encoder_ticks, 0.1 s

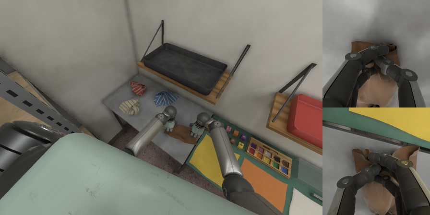R joints 21 0 -22 65 -43 -79 -120, 536 -64 26, 5 1 -100, -100 -7 -5, 0, tips 0 -1 141, 23 -4 142, 0 14 148, -23 -2 143. L joints 8 -1 -14 80 -10 -87 -150, 502 126 25, 3 0 -100, 99 10 3, 0, tips 0 7 144, 23 11 141, 0 -10 148, -23 1 145. Torso joints 865. Base. Head 23 54. Camera 122 28 841, 53 22 -82, 39 -92 0
2291,2050,1799,2790,1558,1149,678,0,0,-1,141,23,-4,142,0,14,148,-23,-2,143,2139,2038,1893,2964,1933,1063,339,0,0,7,144,23,11,141,0,-10,148,-23,1,145,865,0,0,2048,2307,2667

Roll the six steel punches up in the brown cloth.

2277,2056,1801,2824,1552,1150,685,0,0,12,134,23,-4,141,0,-4,141,-23,-4,142,2129,2038,1895,2991,1935,1062,346,0,0,-13,133,23,12,140,0,8,140,-23,10,140,865,0,0,2048,2305,2666
